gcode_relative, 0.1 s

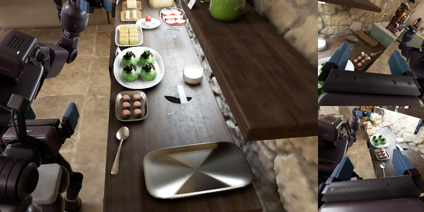R 426 -248 361, 16 98 -7, 98 -16 10, 94. L 484 390 360, 56 -83 -7, -80 -56 21, 94. Camera 620 -679 745, 8 74 -66, 99 -10 0

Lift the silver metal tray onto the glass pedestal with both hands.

T1 G91 G1 X-0.1 Y0.0 Z0.0
T2 G91 G1 X-0.1 Y0.0 Z0.0
